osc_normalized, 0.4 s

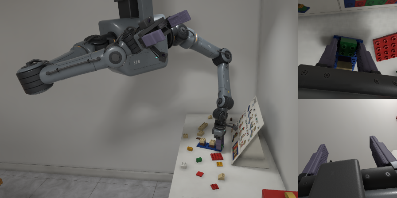R 583 -264 808, 97 -3 23, 6 -93 -36, 94. L 230 377 24, 0 0 -100, 37 -93 0, 43. Base. Camera 1076 -701 848, -78 53 -34, 59 80 -10

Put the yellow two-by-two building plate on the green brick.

[0.000, 0.000, 0.000, 0.000, 0.000, 0.000, -1.00, 0.077, -0.097, 0.140, -0.001, 0.001, 0.069, -0.07, 0.000, 0.000, 0.000]
